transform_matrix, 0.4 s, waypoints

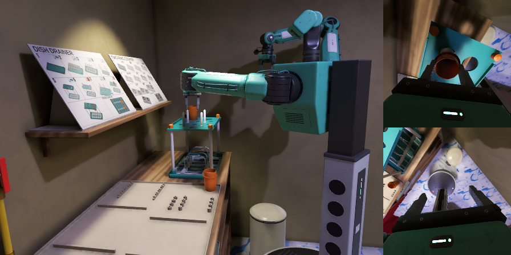R 399 -180 525, 0 0 -100, 0 -100 0, 110. L 731 120 347, 0 0 -100, -67 -74 0, 57. Base. Camera -530 1232 546, 74 -64 -19, -66 -75 -4
right matrix: 1.000 0.001 0.002 0.399 0.001 -1.000 0.000 -0.180 0.002 0.000 -1.000 0.525; gripper: 0.110
left matrix: 0.739 -0.674 0.000 0.731 -0.674 -0.739 0.002 0.120 -0.001 -0.001 -1.000 0.347; gripper: 0.057
base: 0.000 0.000 0.000

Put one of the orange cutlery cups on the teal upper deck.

right matrix: 1.000 0.001 0.001 0.399 0.001 -1.000 -0.001 -0.180 0.001 0.001 -1.000 0.525
left matrix: 0.739 -0.674 -0.003 0.732 -0.674 -0.739 0.001 0.120 -0.003 0.001 -1.000 0.296; gripper: 0.055
